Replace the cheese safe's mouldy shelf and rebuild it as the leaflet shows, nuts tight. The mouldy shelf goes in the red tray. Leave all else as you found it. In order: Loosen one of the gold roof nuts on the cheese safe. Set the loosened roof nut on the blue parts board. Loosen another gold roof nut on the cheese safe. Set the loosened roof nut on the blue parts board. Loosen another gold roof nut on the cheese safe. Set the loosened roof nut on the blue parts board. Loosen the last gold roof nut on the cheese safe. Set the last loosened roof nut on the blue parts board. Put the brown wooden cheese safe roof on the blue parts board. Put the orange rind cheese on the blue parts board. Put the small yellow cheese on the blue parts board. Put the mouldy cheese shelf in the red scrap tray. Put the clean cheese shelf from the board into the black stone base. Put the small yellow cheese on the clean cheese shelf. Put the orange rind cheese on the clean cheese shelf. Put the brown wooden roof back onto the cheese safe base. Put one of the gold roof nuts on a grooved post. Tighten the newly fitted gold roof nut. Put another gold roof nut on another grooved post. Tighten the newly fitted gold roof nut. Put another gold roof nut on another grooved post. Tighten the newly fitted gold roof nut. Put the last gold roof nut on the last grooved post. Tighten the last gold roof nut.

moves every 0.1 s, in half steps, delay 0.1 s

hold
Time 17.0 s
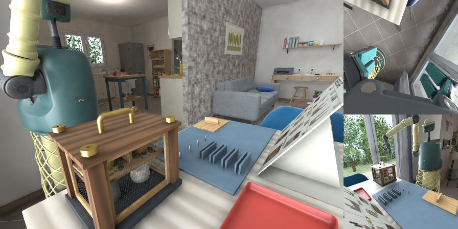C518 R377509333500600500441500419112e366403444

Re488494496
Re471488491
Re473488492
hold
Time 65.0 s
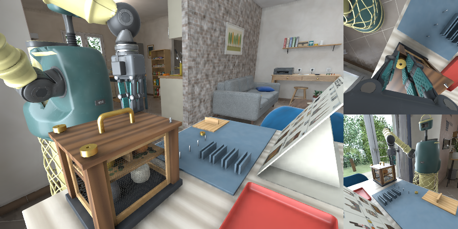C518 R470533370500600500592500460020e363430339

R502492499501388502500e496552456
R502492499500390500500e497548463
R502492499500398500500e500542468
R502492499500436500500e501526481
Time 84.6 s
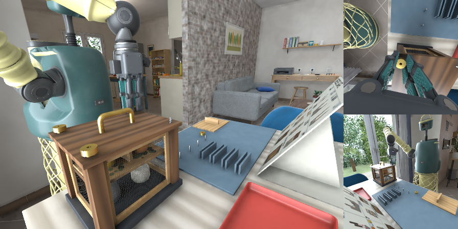C518 R470532371500600500576500435020e362429339

R503496501500390500500
R502496499501390502500e498552457
R502494499499390503500
R503494501498392501500e501546465
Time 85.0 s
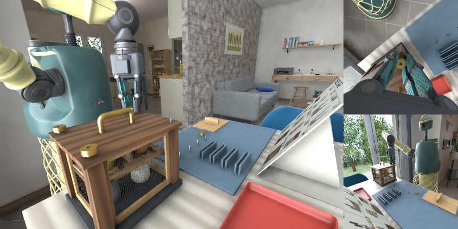C518 R469532371500600500599500513021e362441329

R503496501500398500500
R502496499500436500500
hold
R502496499500498500500
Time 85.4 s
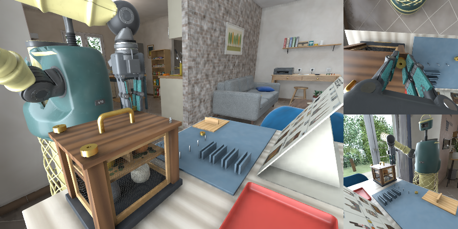C518 R469532371500600500582500558020e362447325

hold
R502496499500500500512
R502496499500502500500
R501496502500512500500
R500500504500538500500
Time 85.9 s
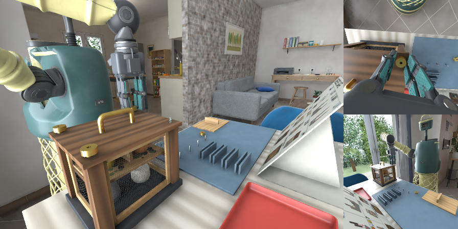C518 R470532370500600501582500557033e362446325

R499500503500566500500e501476518
R501500502500590500500
R501500502499604498500e501458534
R501498502499608498500
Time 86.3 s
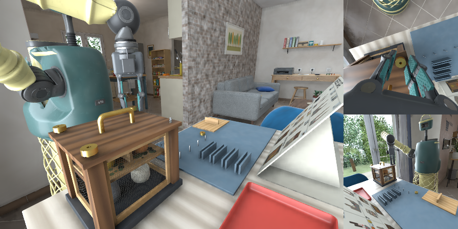C518 R470532370500600500600500505033e362439331

R498498501500610500500
R498498501502610499500e504448546
R501500502500608500500
R501500502500608500500e508448555
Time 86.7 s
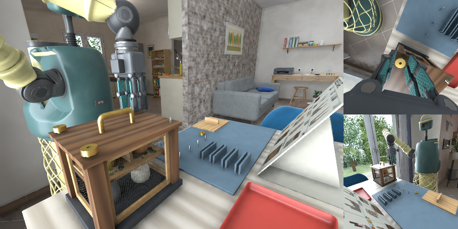C518 R470532370500600501571500430033e363427341

R501498502499610498500
R498498501499608498500e511444567
R498498501500610500500
R501500502500610500500e520446579
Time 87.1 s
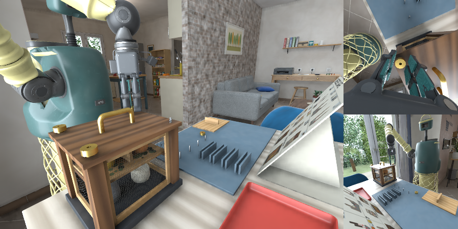C518 R470532371500600500495500400033e365415356

R501500502499610498500
R498500501499610498500
R498498501500608500500e528456593
R501500502500608500500
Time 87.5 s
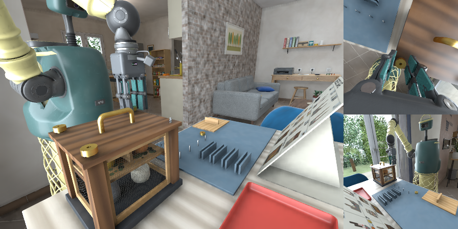C518 R470532371500600500422500437033e371404376

R500502500500602500500e533468590
R500498500499564498500
hold
hold
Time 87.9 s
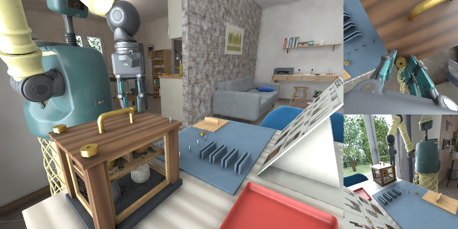C518 R470531371500600500400500491033e375400389

hold
R501500502500498500479
R501500502500490500500
R500500500501462502500
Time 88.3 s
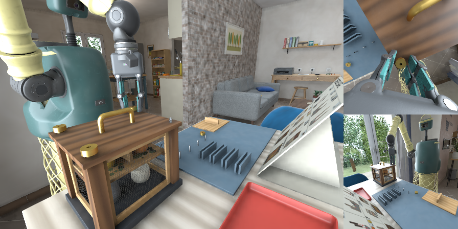C518 R470532371500600500401500490022e375400388

R500500500501434502500
R500500500500410500500e470530416
R500498500500396500500
R500498500500390500500e468548401
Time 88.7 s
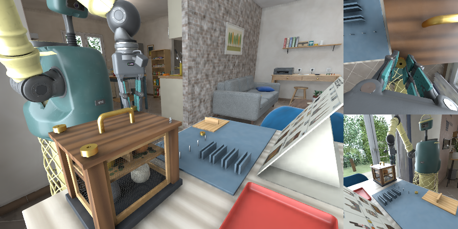C518 R470532371500600500415500448021e371404377

R500498500500390500500
R502498499500390500500e475558408
R502498499501390502500
R502498499501390502500
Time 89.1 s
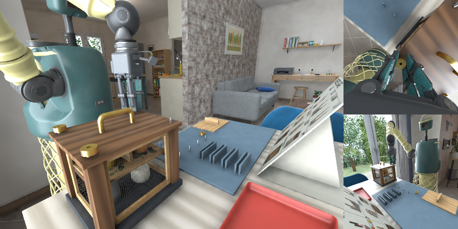C518 R470532371500600500492500400021e365418352

R502498499500390500500e486560427
R502498499500390500500
R502496499500392500500e491558440
R502496499500392500500
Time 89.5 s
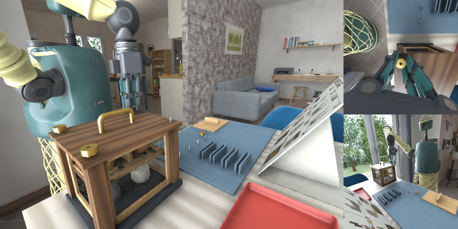C518 R470532371500600500568500427021e362430338

R502496499501390502500
R502496499501390502500e498552457
R502496499500392500500
R502496499500390500500e501548465
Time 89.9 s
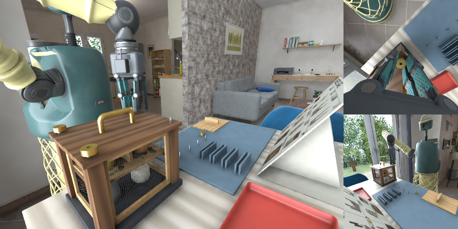C518 R470532371500600500600500502021e361441329

R503496501498398501500
R502496499498438501500
R502496499500478500500
hold
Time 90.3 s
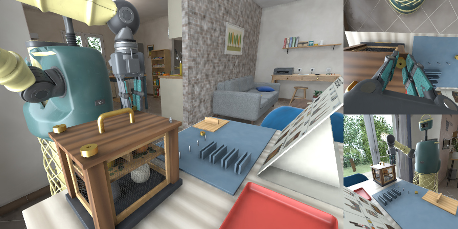C518 R469532371500600500582500557021e362447325

hold
R502496499500504500512
R502496499500508500500
R503498501500526500500e503492505
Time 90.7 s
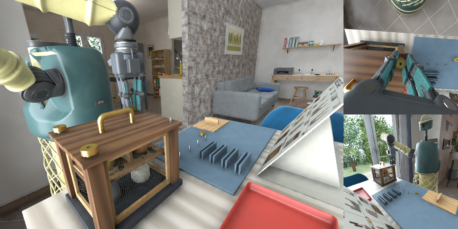C518 R470531370500600501582500557031e361446325

R501500502500548500500
R499500503500576500500e500472521
R499498503499598498500
R499500503499608498500e499454535
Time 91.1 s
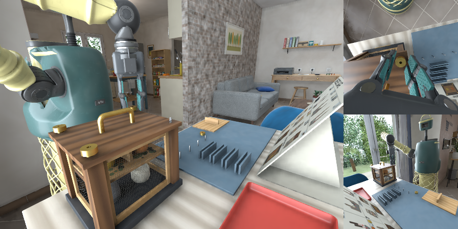C518 R470532370500600501599500516033e362441329

R499498503500610500500
R500500500500608500500e503452542
R500500500500610500500
R501498502501608497500
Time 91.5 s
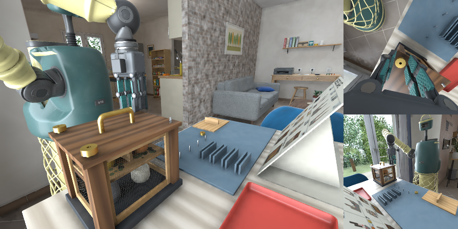C518 R470532370500600500584500446033e362433336

R501498502499608498500e507446556
R499498503500610500500
R500500500500610500500
R501500502499608498500e515444574
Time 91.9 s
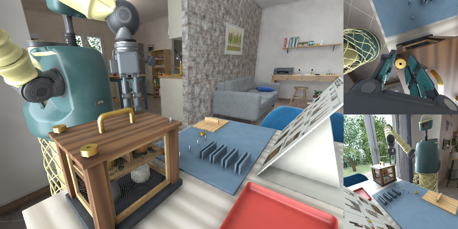C518 R470532370500600500506500400033e365417353

R499498503499610498500
R500498500500610500500
R500500500500602500500e524456583
R501500502499562498500
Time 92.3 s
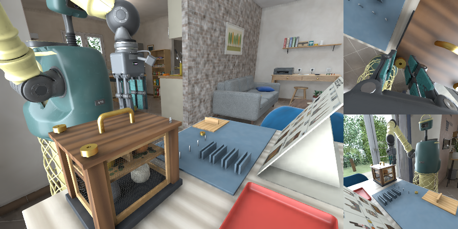C518 R470531370500600500430500429033e370406371

hold
R499500498500502500500
R500500500
R501500502500498500479
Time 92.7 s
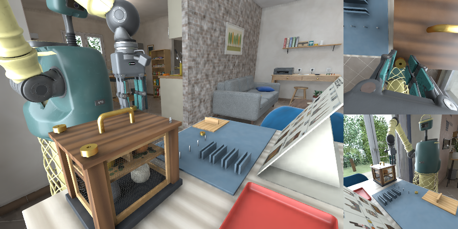C518 R470532370500600500418500443033e370405374

hold
R498500501500492500500
R500498500500474500500
R500498500500454500500
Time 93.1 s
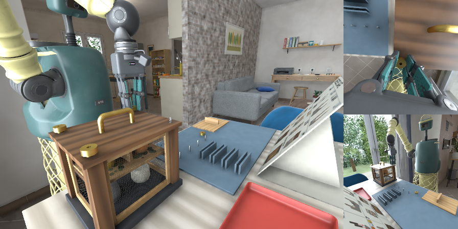C518 R470532371500600500421500438021e369406371

R500498500500426500500e483536434
R500498500501402502500
R500498500501392502500e480556412
R502498499500390500500
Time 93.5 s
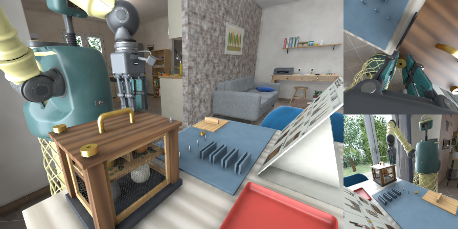C518 R470532371500600500461500408021e366412360

R502498499500390500500e483560422
R502498499500390500500
R502498499501390502500e491560436
R502496499500390500500
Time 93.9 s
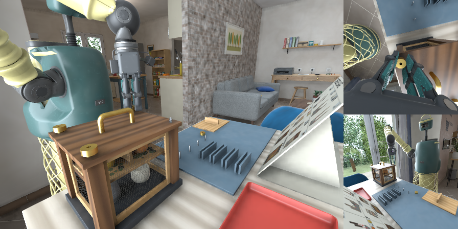C518 R470532371500600500552500414021e362428340

R502496499500390500500e495556447
R502496499500390500500
R502496499500392500500e498552457
R503500501498392501500
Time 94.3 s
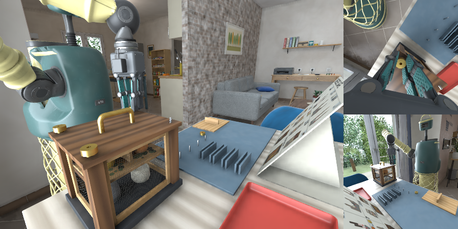C518 R470531371500600500596500471021e361437332

R503502501499392503500e503544468
R502500499501400502500
R502496499500436500500
R502492499499476498500
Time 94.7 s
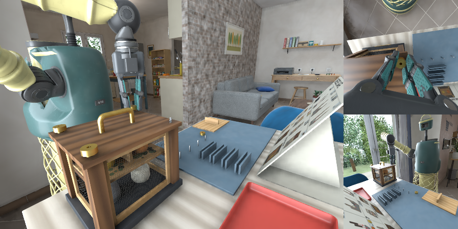C518 R470531370499600501584500554021e362447325

hold
hold
hold
R501470502e495496503
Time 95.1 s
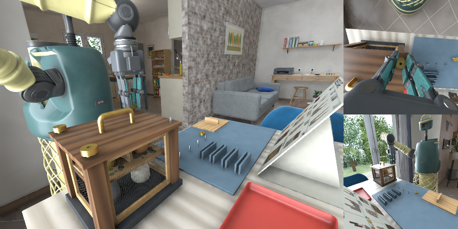C518 R470530370500600500581500558021e361447325

R505444504500504500500
R525446523500518500500
R553462544500532500500
R573486560498544501500e580454551
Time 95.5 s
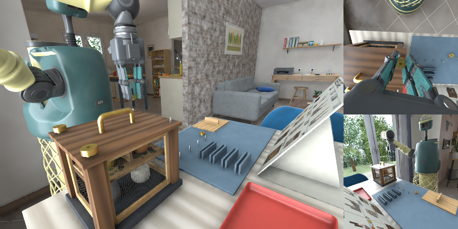C518 R473521373500600500586499550021e366441330

R578508564500550500500
R574530561502552499500
R570546559501554497500
R566562555501554497500e586486550
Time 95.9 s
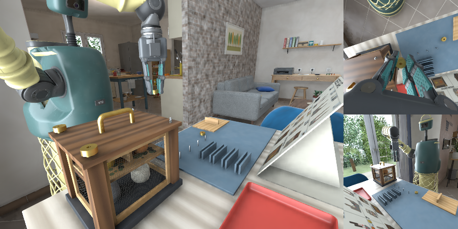C518 R490524386499600500599501515021e386433343

R560570549501554497500e582496547
R555574544501552497500e582500550
R556574546501550497500e581504553
R556576546501552497500e583506556
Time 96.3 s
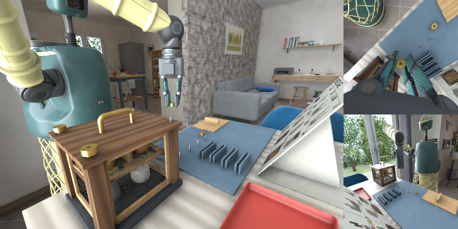C518 R503539397499600500597501476021e405433354

R556578546499552498500e582510559
R555576544499552498500
R554576545501550497500
R549578541501546497500
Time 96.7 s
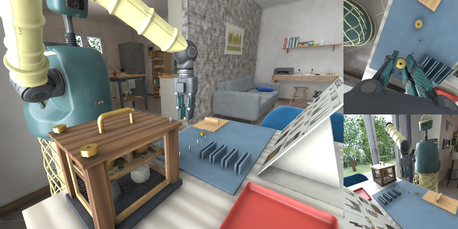C518 R516556407499600500580500440021e424436368

R542582533502538499500
R527576519502524499500
R509566508501510497500e535530512
R501546502499504498500e520522502
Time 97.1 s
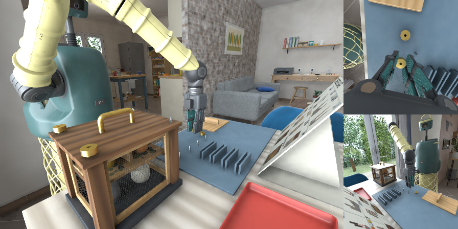C518 R523571413499600500565501424021e434441375

R498530501
R500514500
hold
hold
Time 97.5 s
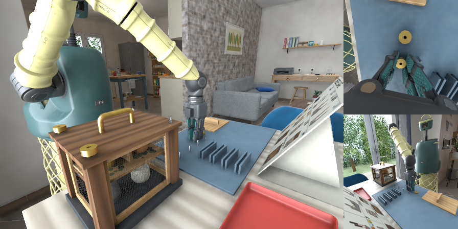C518 R524578413500600500563500423021e438445376

hold
R500500500500500500515
hold
hold
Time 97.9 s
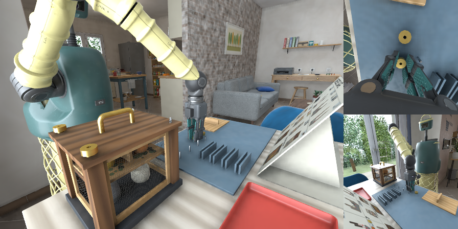C518 R524578413500600500563500423023e437445376

hold
R500496500
R499472498
R495442496500506500500
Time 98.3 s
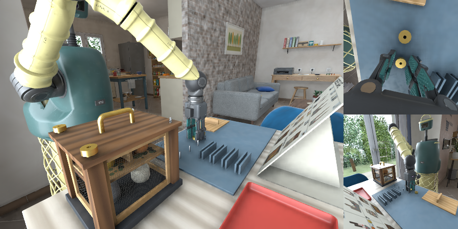C518 R524577413500600500563500423036e436444376

R487418482500522500500
R481410467500542500500e445442497
R474414450500562500500e437438499
R467422438500574500500
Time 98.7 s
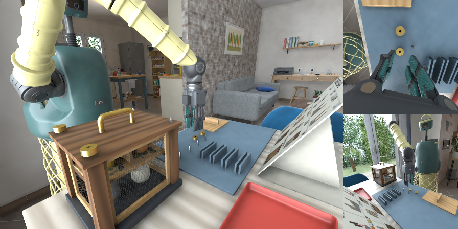C518 R521560408500600500544500410036e425431376

R463426436500578500500
R465422435500580500500
R465422435500580500500e438446521
R464424433501582502500e440452525
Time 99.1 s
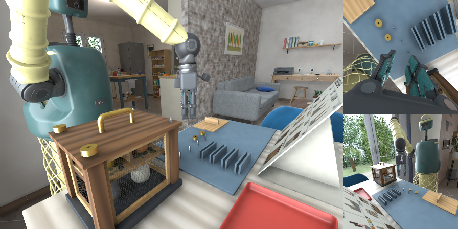C518 R514545395501600500493500400036e414421379

R463428431501582502500e446454531
R465430430498582501500e449456536
R460438426498582501500e455462535
R457450421498584501500e460468535
